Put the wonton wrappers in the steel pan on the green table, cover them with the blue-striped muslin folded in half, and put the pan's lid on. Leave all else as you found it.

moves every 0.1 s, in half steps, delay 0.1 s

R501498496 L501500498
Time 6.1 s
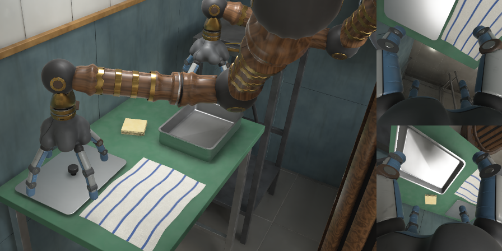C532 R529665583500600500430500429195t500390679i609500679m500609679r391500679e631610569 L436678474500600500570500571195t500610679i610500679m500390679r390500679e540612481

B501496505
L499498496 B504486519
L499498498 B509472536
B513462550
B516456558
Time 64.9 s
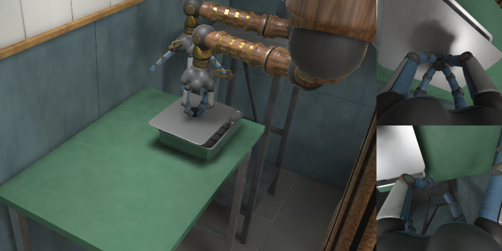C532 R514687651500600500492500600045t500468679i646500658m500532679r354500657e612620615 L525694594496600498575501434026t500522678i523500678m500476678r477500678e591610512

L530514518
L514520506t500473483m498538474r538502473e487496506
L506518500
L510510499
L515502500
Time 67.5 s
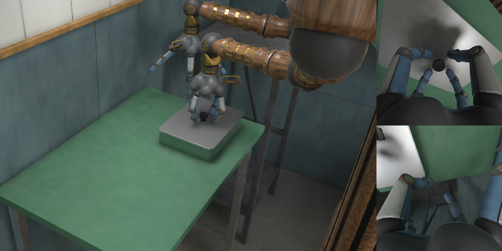C532 R514687651500600500492500600045t500468679i646500658m500532679r354500657e612620615 L531701597499600500575501434062t500541678i540500679m500459679r459500679e590611512

L501450496
L499432496e509470516
L499420498
L501414498
L501424496
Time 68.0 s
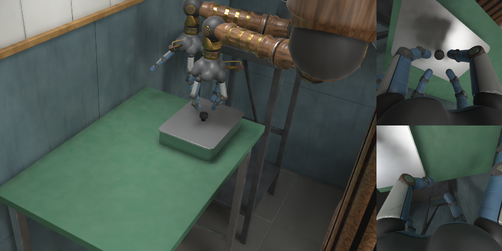C532 R514687651500600500492500600045t500468679i646500658m500532679r354500657e612620615 L531683597499600501575501434062t500541678i540500679m500459679r459500679e596605514

L501440498
L501464498
L499484498
hold
L501498496
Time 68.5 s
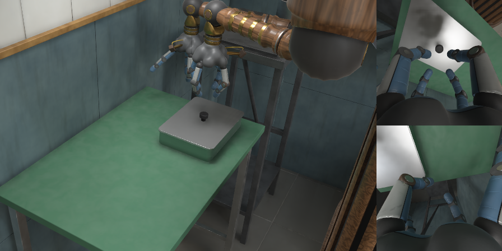C532 R514687651500600500492500600045t500468679i646500658m500532679r354500657e612620615 L531674597499600500575501434062t500541678i540500679m500459679r459500679e597602515

hold
hold
hold
hold
hold
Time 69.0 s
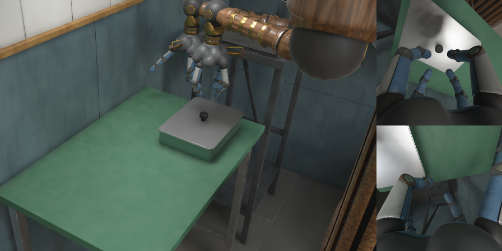C532 R514687651500600500492500600045t500468679i646500658m500532679r354500657e612620615 L531674597499600500575501434062t500541678i540500679m500459679r459500679e597601515

hold
hold
hold
hold
hold
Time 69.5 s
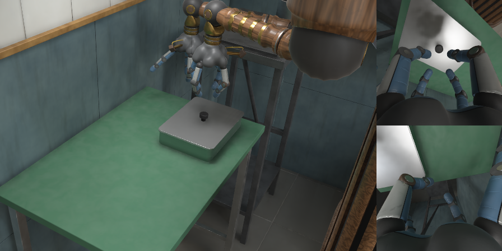C532 R514687651500600500492500600045t500468679i646500658m500532679r354500657e612620615 L531674597499600500575501434062t500541678i540500679m500459679r459500679e597601515

done
